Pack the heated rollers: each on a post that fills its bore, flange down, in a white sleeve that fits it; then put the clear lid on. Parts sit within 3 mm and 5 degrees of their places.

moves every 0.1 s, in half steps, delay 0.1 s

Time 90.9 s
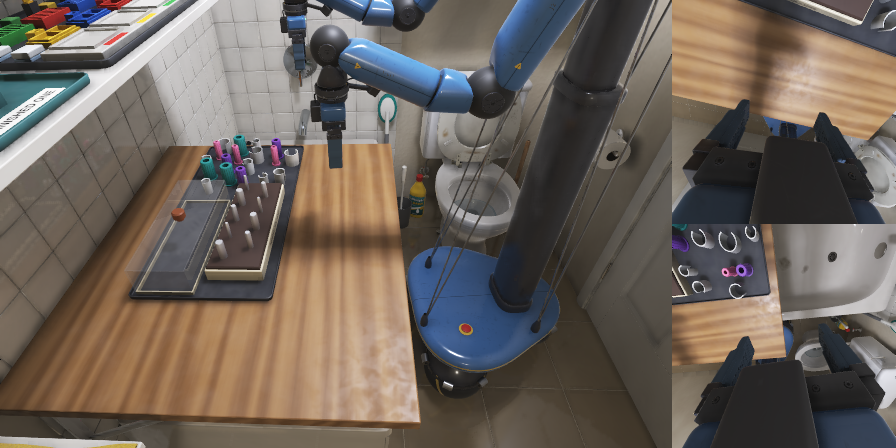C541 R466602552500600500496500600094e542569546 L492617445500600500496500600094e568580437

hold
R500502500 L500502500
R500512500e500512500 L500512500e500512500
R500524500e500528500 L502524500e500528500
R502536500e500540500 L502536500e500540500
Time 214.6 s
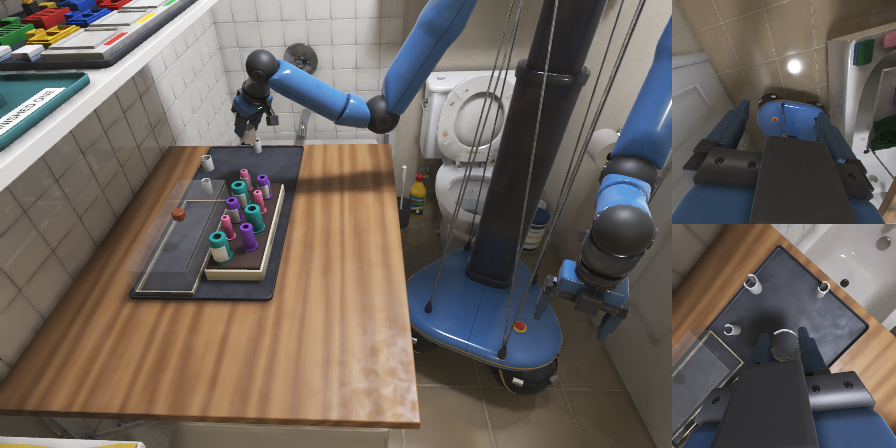C541 R428631503460586531562500579041e522616491 L598658357500600500411500545094e642621419

R504498458498462500500
R504498458500464500500
R504500458500464500500
R504500458500464500500
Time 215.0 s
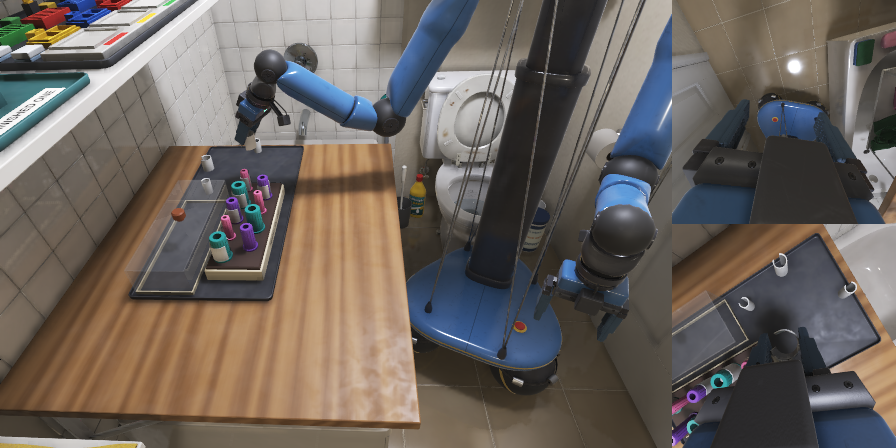C541 R429630493453586518537500593041e526618490 L598658357500600500411500545094e642621419

R504498458500464500500
R507498457500464500500
R507500457500464500500
R507498457500464500500
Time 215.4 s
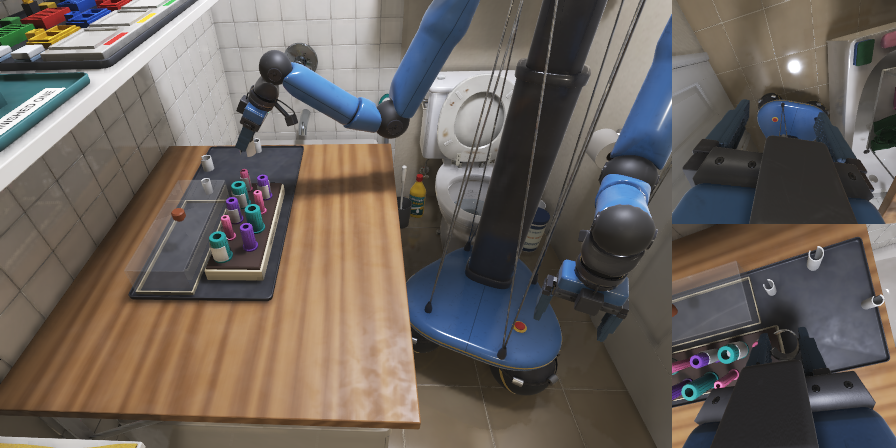C541 R430630484450586505510500600041e528619490 L598658357500600500411500545094e642621419

R509498457500462500500
R509498457498462500500
R508498459498464500500
R508498459500464500500
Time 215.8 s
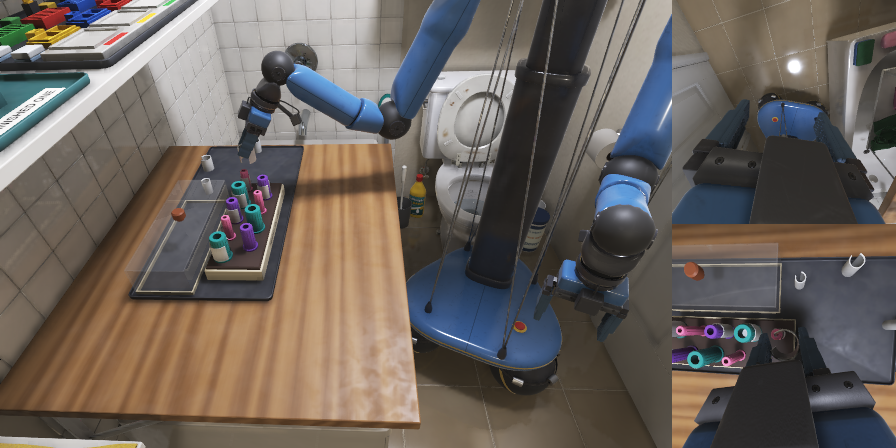C541 R431630474450586491481500598041e529619489 L598658357500600500411500545094e642621419

R509500457500464500500
R509500457500464500500
R508498459500464500500
R508498459500464500500
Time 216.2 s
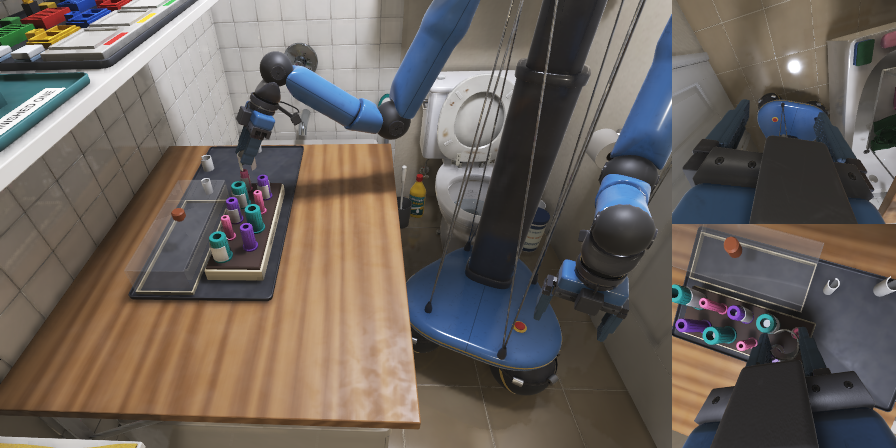C541 R433630465455586478455500589041e528619489 L598658357500600500411500545094e642621419

R508498459500464500500
R510498459500464500500
R510498459500462500500
R510498459500462498500
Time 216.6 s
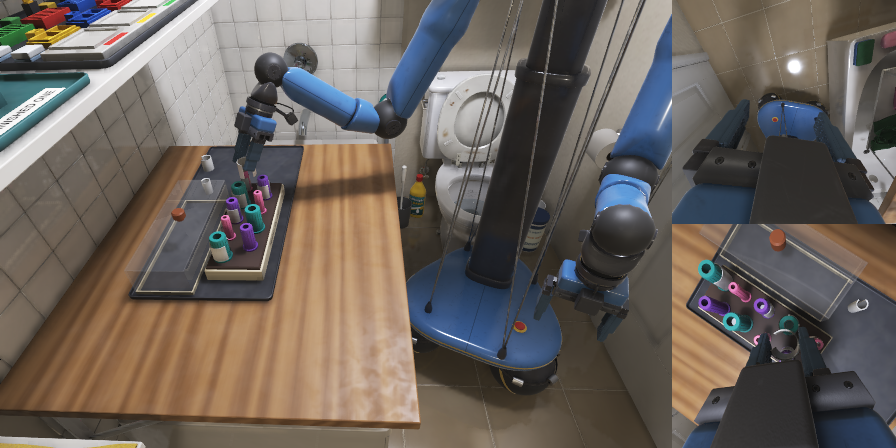C541 R435630455463586466432499573041e526618487 L598658357500600500411500545094e642621419

R510498459500464500500
R510498459498464500500
R510498459498464500500
R512498461500464500500
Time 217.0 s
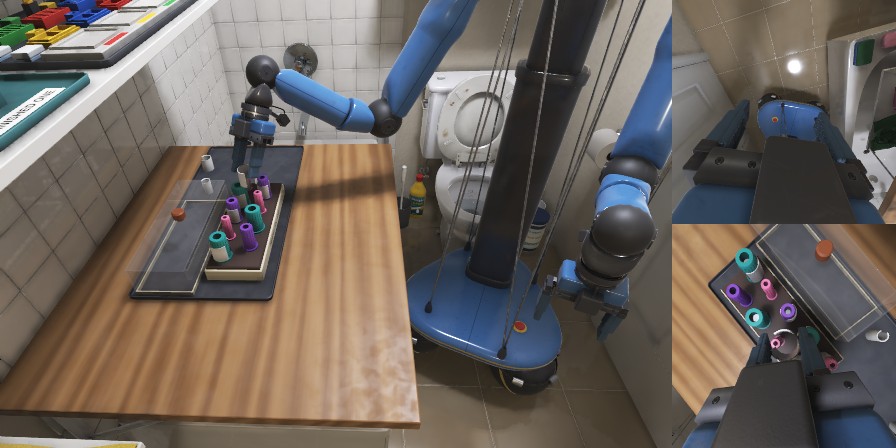C541 R437630446474586457414500551041e522615486 L598658357500600500411500545094e642621419

R512498461500464500500
R510498459500464500500
R512500461500464500500
R512500461500464500500
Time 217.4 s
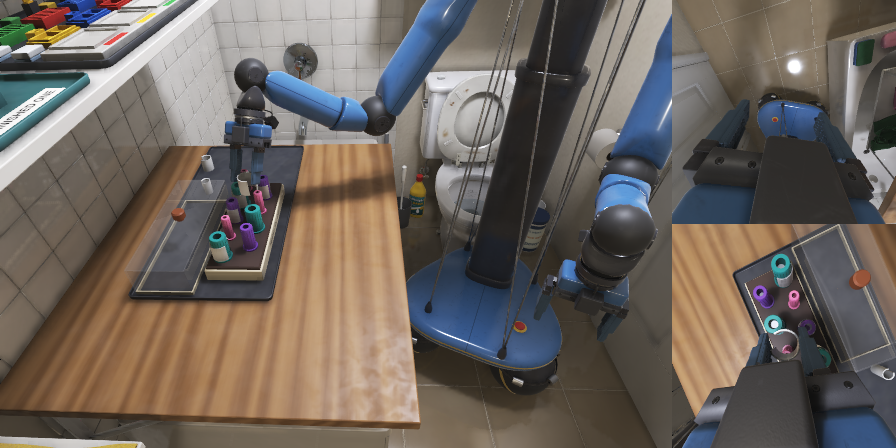C541 R439629437487587452403500525041e517612483 L598658357500600500411500545094e642621419

R512502463500464500500
R509504469500470500500
R505506479500480500500
R504506488500490500500
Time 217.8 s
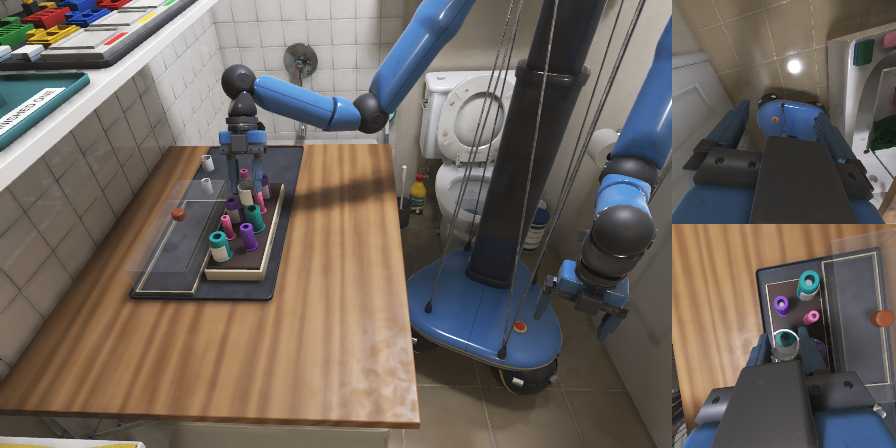C541 R442630429500587450400500499041e513609479 L598658357500600500411500545094e642621419

R503506496
hold
R500502502500500500500
hold
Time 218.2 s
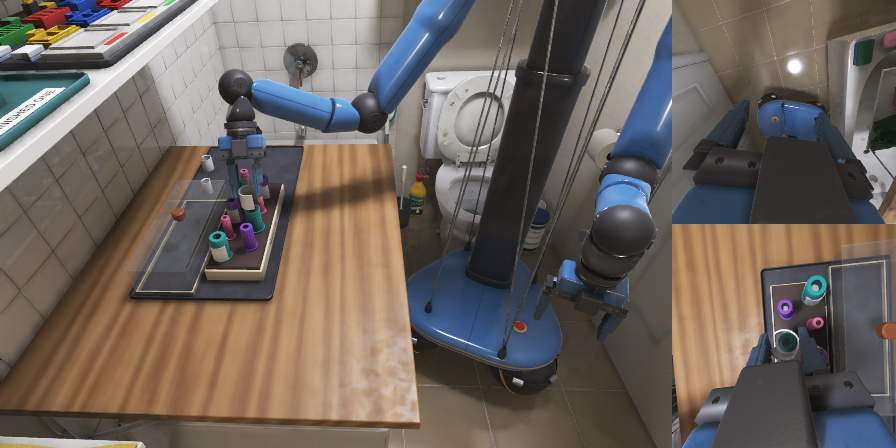C541 R442632427502587450400500495041e513608478 L598658357500600500411500545094e642621419

hold
R500502500500490500500
R502504500500478500500
R502506502500474500500
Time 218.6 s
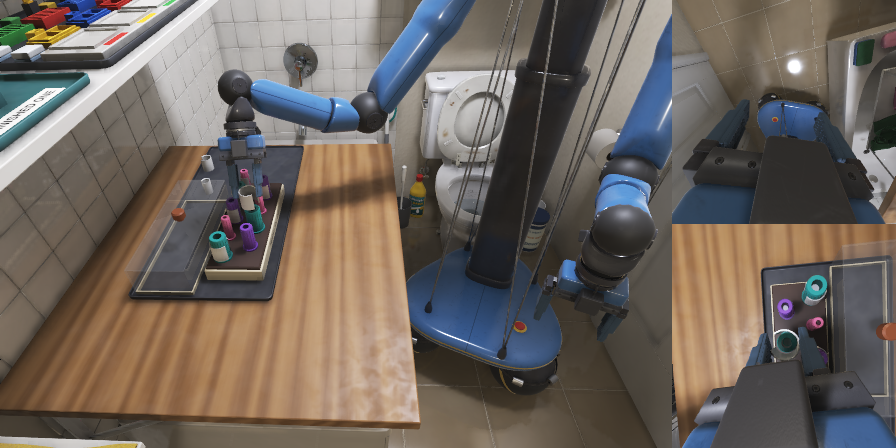C541 R442632428504587450400500491041e512608478 L598658357500600500411500545094e642621419

R502508502500474500500
R500508502500474500500
R502508502500476500500
R502518502500486500500
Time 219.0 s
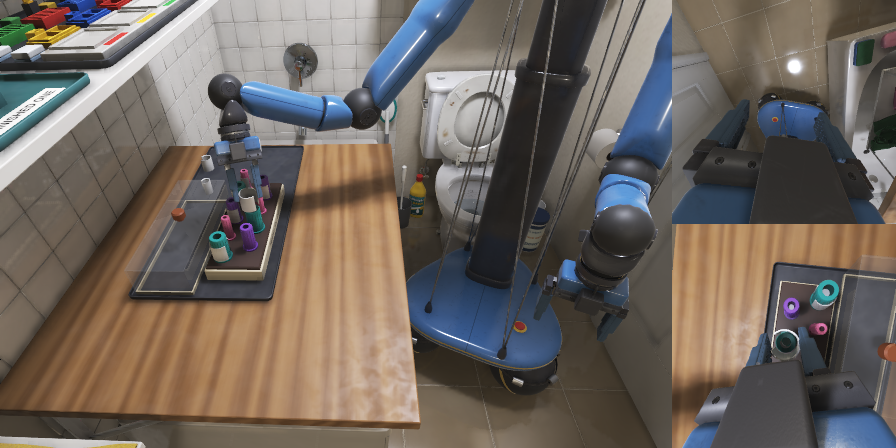C541 R442634428514587452404500471041e508605478 L598658357500600500411500545094e642621419

R500530500
R502548500
R502558500
R500552500
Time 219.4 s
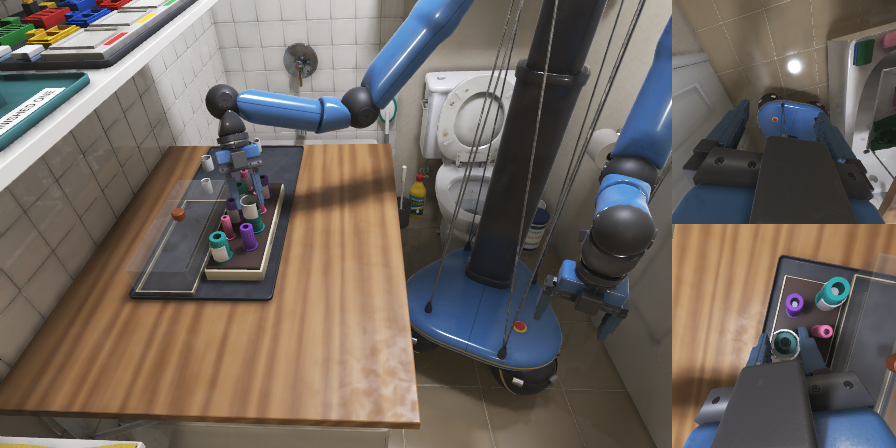C541 R442641428517587453406500465041e508604478 L598658357500600500411500545094e642621419

R500538500500500500510
R500522500
R500508500
R500502500
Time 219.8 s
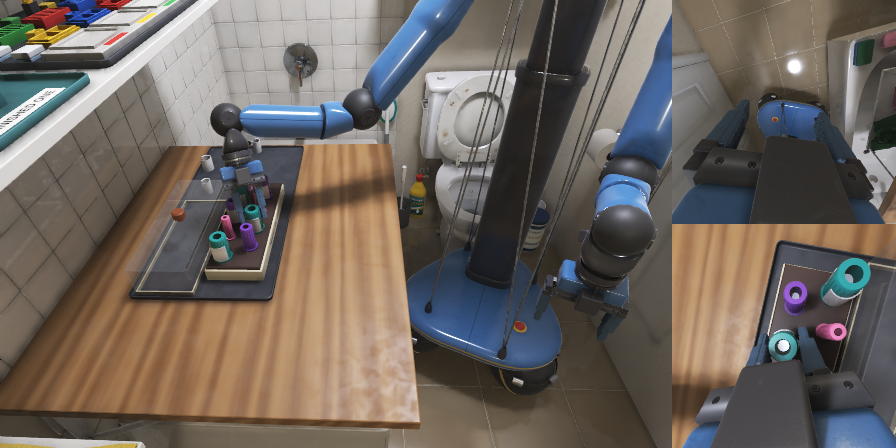C541 R442650428517586453406500465041e509605478 L598658357500600500411500545094e642621419

hold
hold
hold
hold
hold
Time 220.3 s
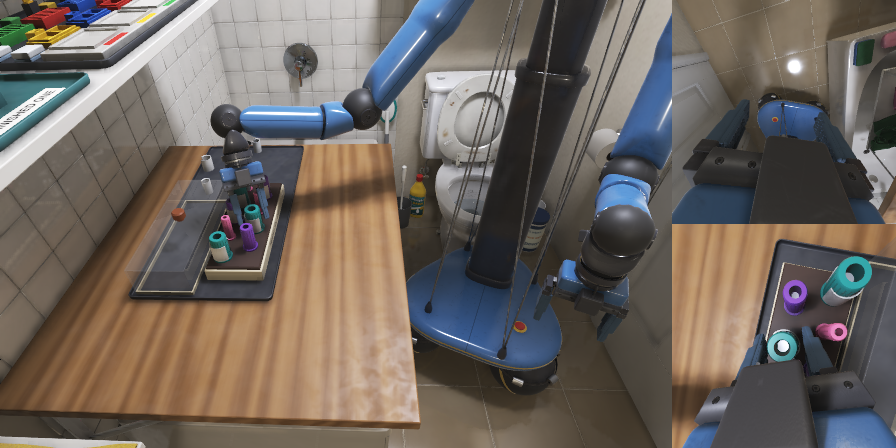C541 R442650428517587453406500465051e509605478 L598658357500600500411500545094e642621419

R499466506500502500500
R498436512502508500500
R493434529504520501500
R491450547504530501487
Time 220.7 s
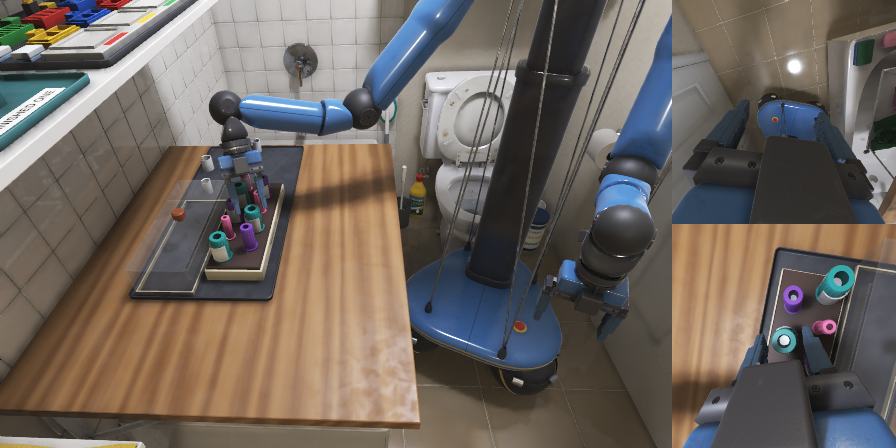C541 R442641430515587453405500470051e509605478 L598658357500600500411500545094e642621419

R488468555504534501500
R486484554504536501500
R486498554504536501500
R488504555506536501500
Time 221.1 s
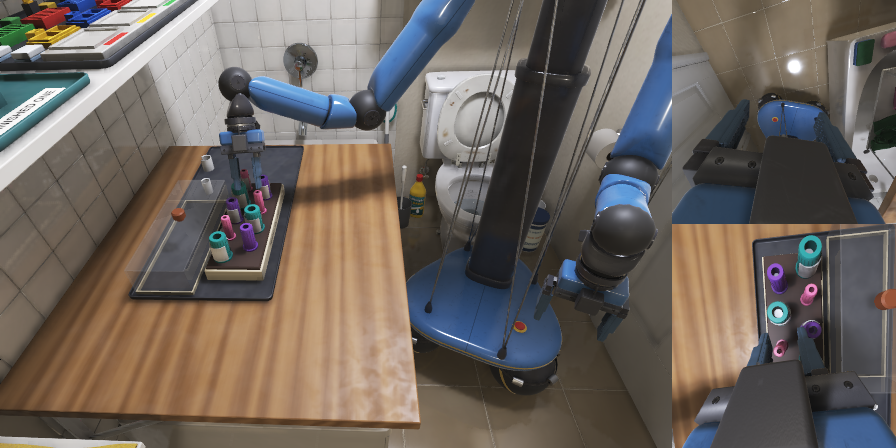C541 R439635442502589454400500496038e512609483 L598658357500600500411500545094e642621419

R488506555506536499500
R487504557504534499500
R487504557504536499500
R487506557506536499500
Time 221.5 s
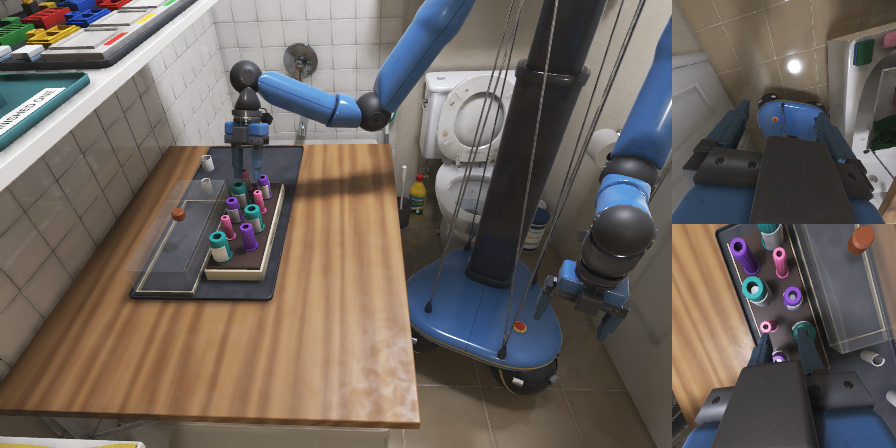C541 R436636454490590458403500523038e516612488 L598658357500600500411500545094e642621419

R489508557506536499500
R489506557504536499500
R489506557505534497500
R489504557505536497500
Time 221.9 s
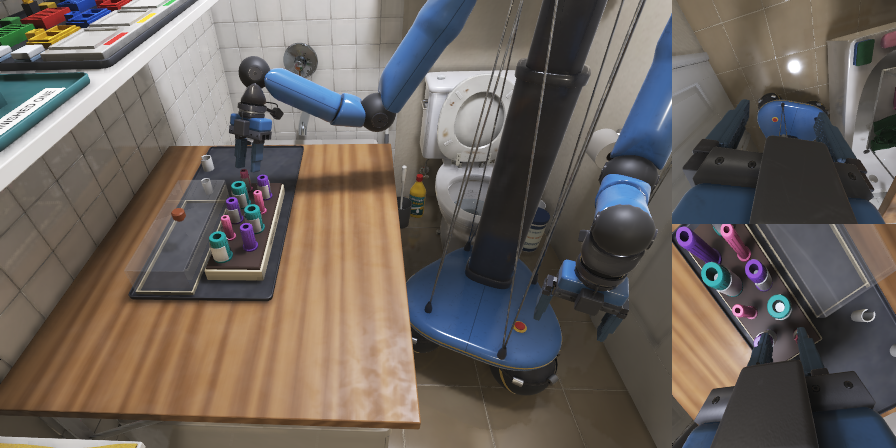C541 R434638467481592466413500549038e519614491 L598658357500600500411500545094e642621419

R489504557505536497500
R489506557505536497500
R489506557505534497500
R491506557505534497500
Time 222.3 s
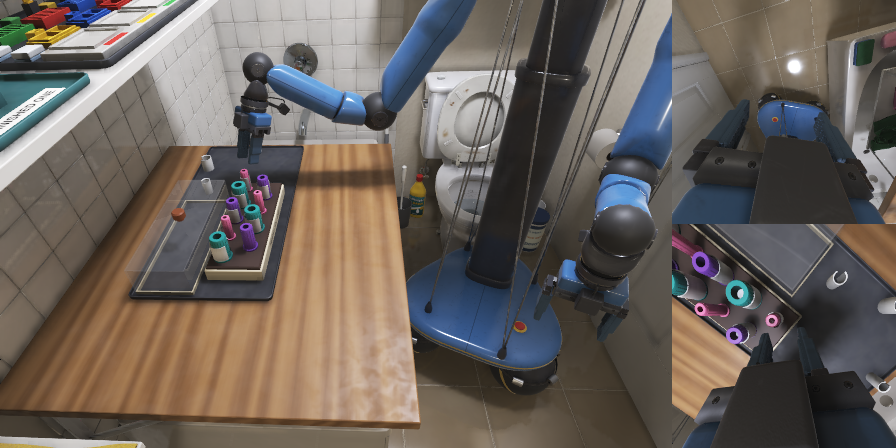C541 R432639480475593475430500571038e520615494 L598658357500600500411500545094e642621419

R491506557505536497500
R491506557505536497500
R491504557503536496500
R491504557503536494500
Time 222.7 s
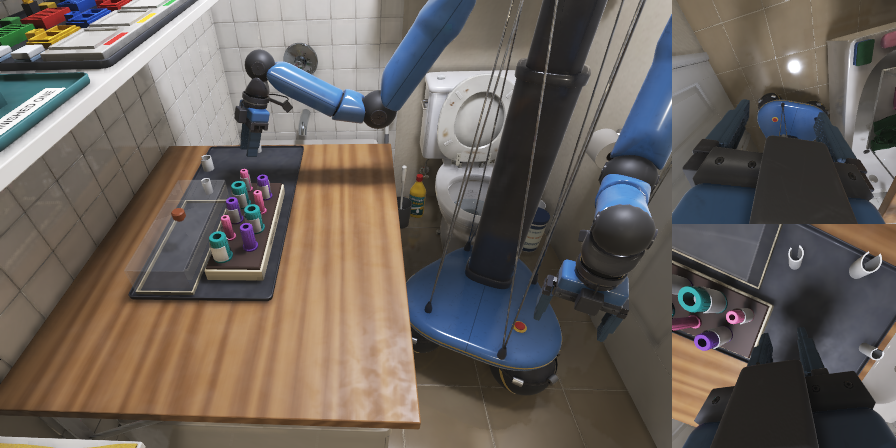C541 R430641492472595485452500588038e520615497 L598658357500600500411500545094e642621419

R491506557503536494500
R491504557503536496500
R491504557501536496500
R493506558501536494500
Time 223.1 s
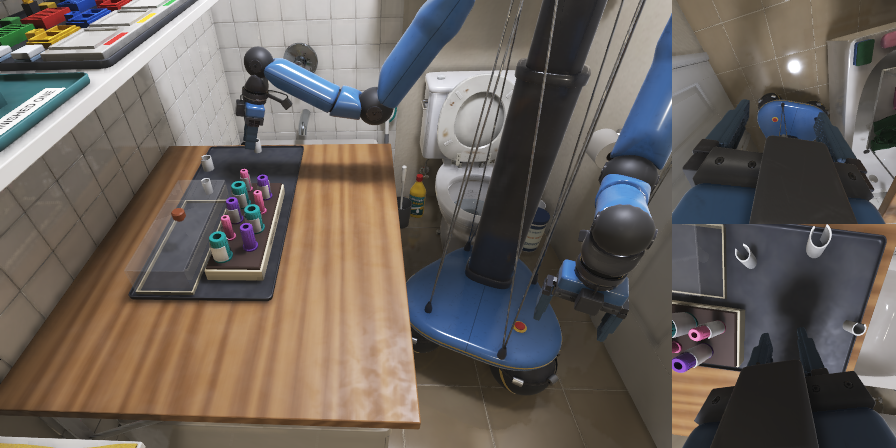C541 R428642505473596494478500597038e518614500 L598658357500600500411500545094e642621419

R493506558501536494500
R491504557501534496500
R493504556501534496500
R493504556501536494500
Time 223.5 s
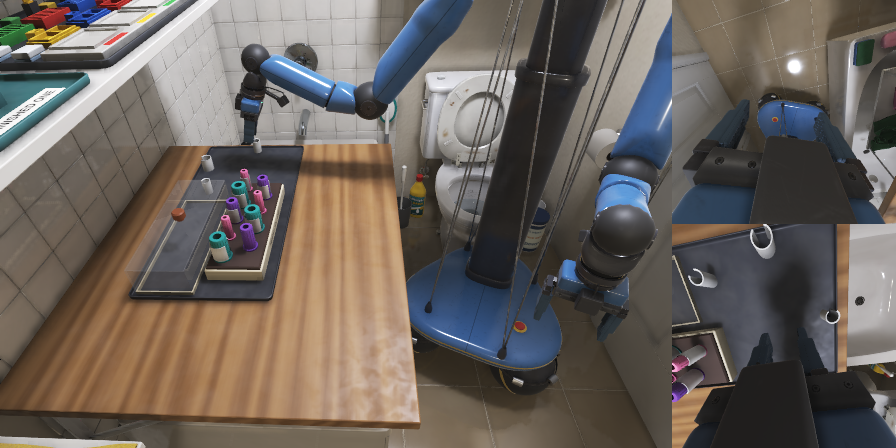C541 R426643518476597501505500600038e515611503 L598658357500600500411500545094e643621419

R493506556499536496500
R493506558499536496500
R493510556499536496500
R494514552499534496500
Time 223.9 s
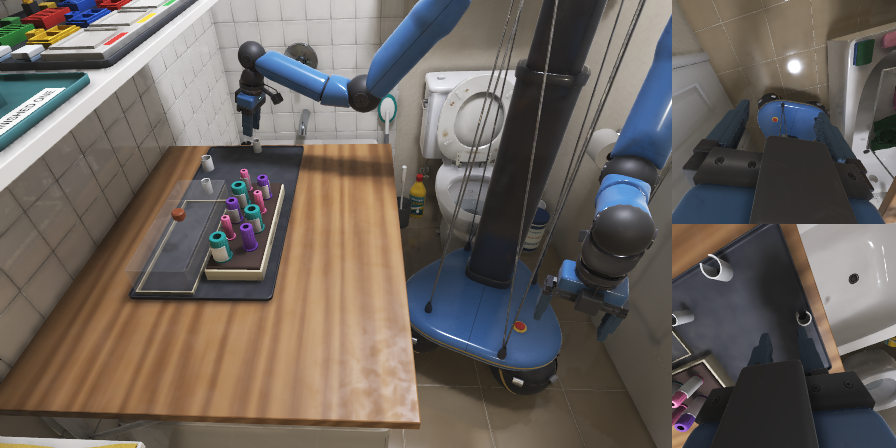C541 R425645531481598506532501595038e512608507 L598658357500600500411500545094e642621419

R496522542501526496500
R495526530500518498500
R498522514500510498500
R499512504500504500500
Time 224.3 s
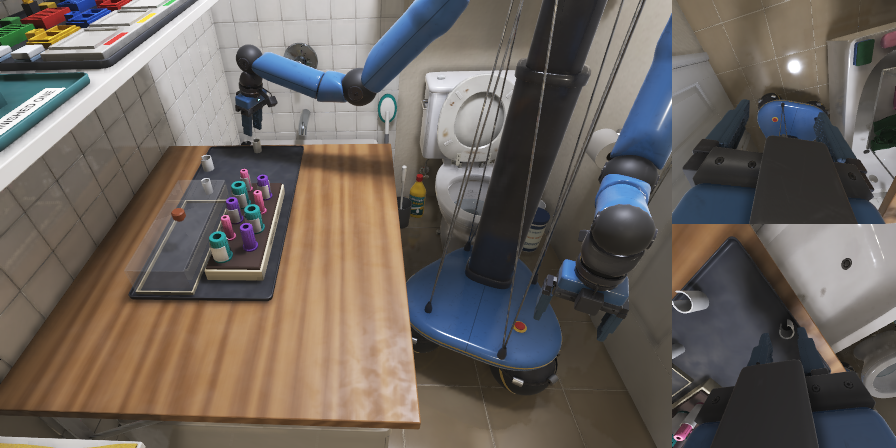C541 R424650539485598509549500587038e509605511 L598658357500600500411500545094e643621419

hold
hold
hold
hold
R502502500500510500500
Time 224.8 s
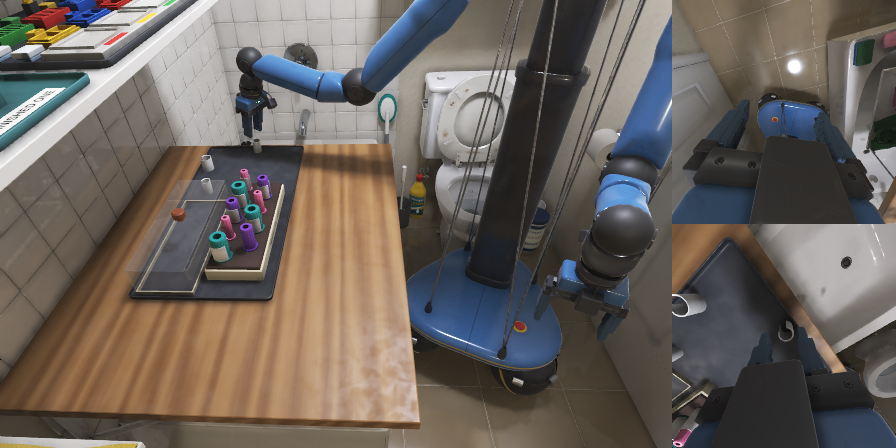C541 R424651539485598509550500587038e509605511 L598658357500600500411500545094e642621419

R502504500500522500500
R504504501500528500500
R502506500500526500500
R502514500500516500500
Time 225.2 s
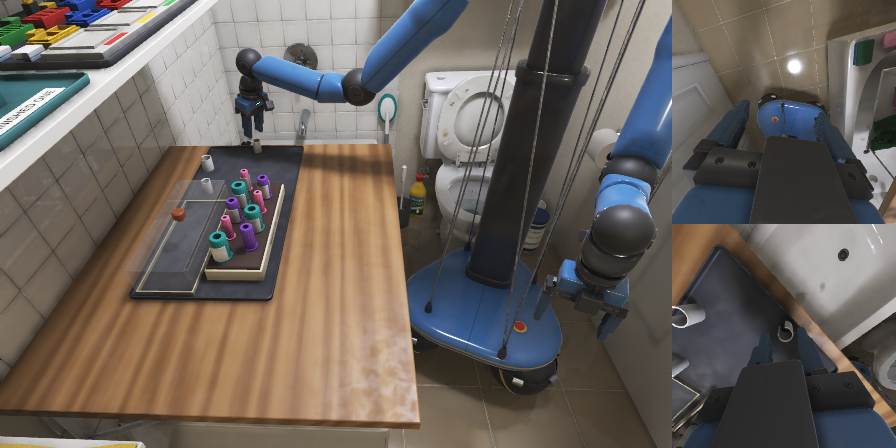C541 R424651539486598511561500579038e509605511 L598658357500600500411500545094e642621419

R502522500
R502538500
R500546502500500500485
R500534500
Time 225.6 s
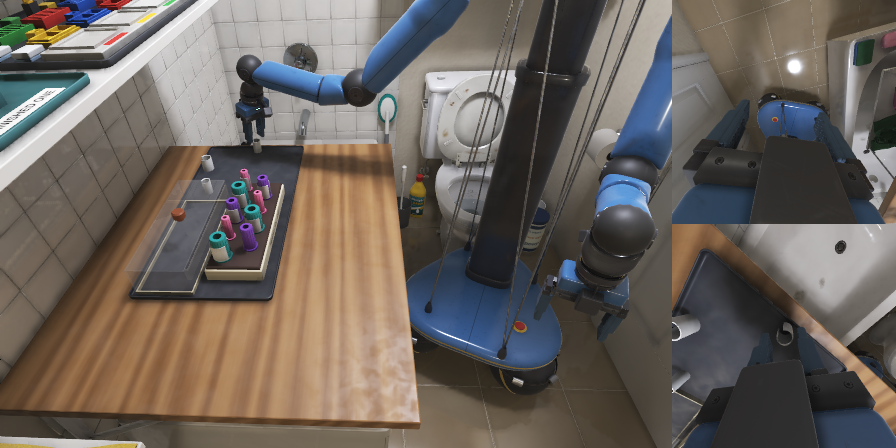C541 R424657539487598512567500575038e509605510 L598658357500600500411500545094e642621419

R500518500
hold
hold
hold
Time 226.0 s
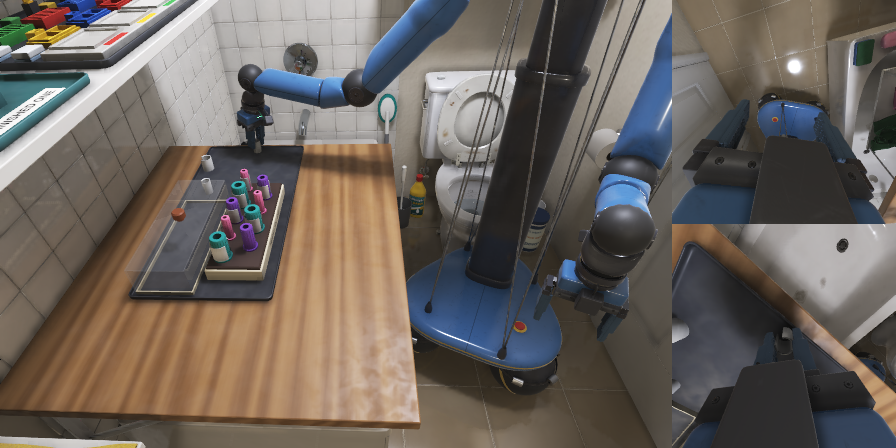C541 R424662539487598512567500575025e509606510 L598658357500600500411500545094e642621419

hold
R500466500500498500500
R501432496500496500500
R501412482500486500500
